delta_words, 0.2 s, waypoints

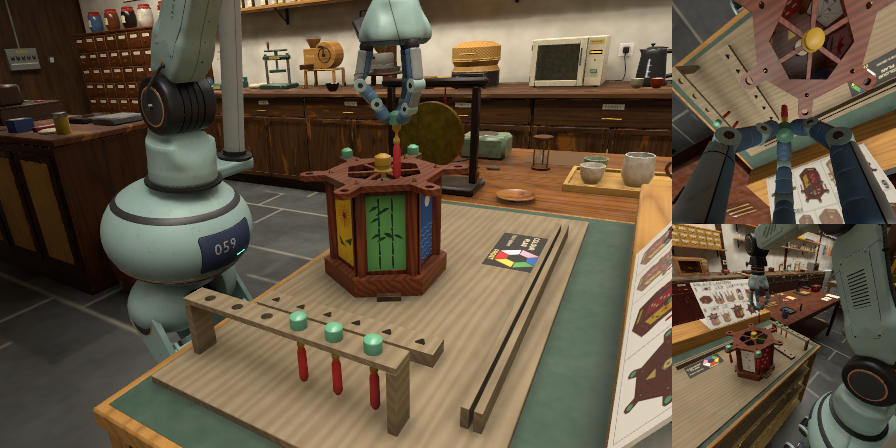R 78 95 674, -1 100 0, 100 1 -4, 15, tips 0 -15 146, 14 8 146, -13 8 146. Base. Camera 1212, -2 36 93, 100 6 0

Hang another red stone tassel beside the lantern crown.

R right 40 away 36 tipaway 0 close 14t500514493i482490489m518491490
